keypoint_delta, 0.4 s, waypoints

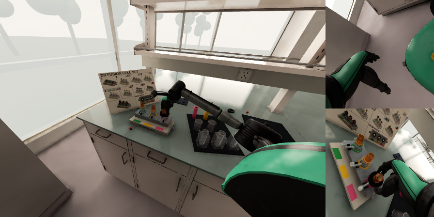R 35 382 550, 0 100 -1, -22 1 97, 42, tips 9 18 124, 24 76 125, 6 72 124, -10 40 64, -21 39 58. L -312 924 -182, -7 98 -20, 47 -14 -87, 96, tips 15 12 123, 21 -106 124, 4 -106 125, -13 -107 122, -28 -104 102. Base. Head -32 28. Camera 1343, 3 54 84, 100 -5 0

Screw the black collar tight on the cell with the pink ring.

R498499501475501544527500459t512526494i498484497m500491498r500500496l501501496 L500500500499501501499501501 B500500499
